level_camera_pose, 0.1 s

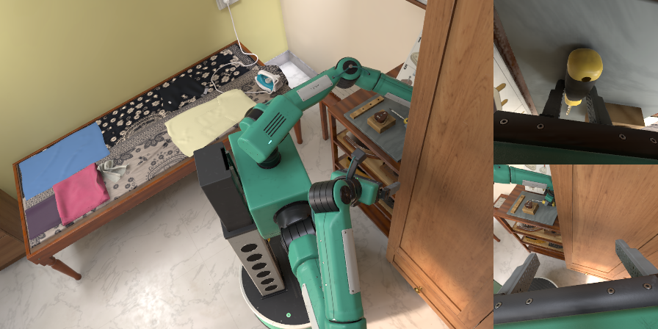R 134 842 535, 57 62 55, 77 -17 -61, 110. L 430 1357 1126, -23 87 44, -88 1 -48, 31. Base. Camera 1391, -18 78 59, 97 23 0
R534710384557562555577483439110 L607839531477587544412501452031 B500500500

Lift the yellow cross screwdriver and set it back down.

R534710384556562554577483439110 L607840531477587543412500452000
